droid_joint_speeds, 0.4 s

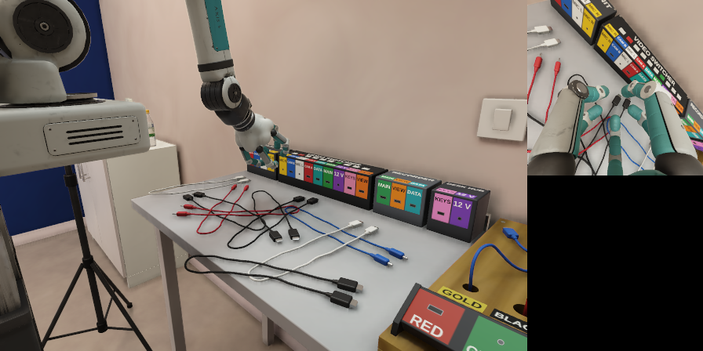R joints 3 29 142 -17 -38 111, 547 22 147, 71 15 -68, -1 -97 -22, 42, tips 0 -29 147, 28 -9 147, 17 24 147, -17 24 146, -28 -9 146. Torso joints 807. Base. Camera -31 -608 350, 62 72 -29, 75 -66 -3

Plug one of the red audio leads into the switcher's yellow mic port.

[-0.38, 0.24, -0.10, -0.17, -0.14, -0.03, 0.80, 0.000, 0.005, -0.002, -0.005, 0.003, -0.002, -0.004, -0.005, -0.002, 0.002, -0.004, -0.002, 0.005, 0.002, -0.001, 0.000, 0.000, 0.000, 0.000]
